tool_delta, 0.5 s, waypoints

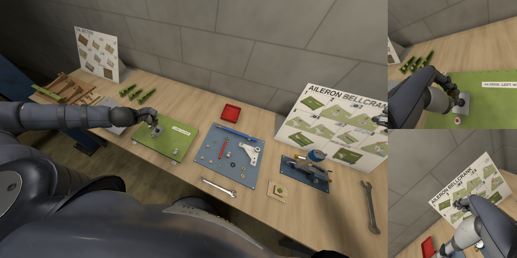R 486 255 212, -49 43 76, 87 29 40, 96, tips 15 -12 123, 21 106 124, 4 106 125, -13 107 122, -28 104 102. L -197 524 392, 21 98 3, 6 2 -100, 1, tips 15 -38 124, 23 -52 125, 5 -57 125, -10 -43 56, -22 -42 51. Base. Head 17 56. Camera 613, 0 83 56, 100 0 0

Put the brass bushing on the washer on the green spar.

R500500500 L498500502505486500499t500491497i499504498m501506498r500500500l501501500 B500500500
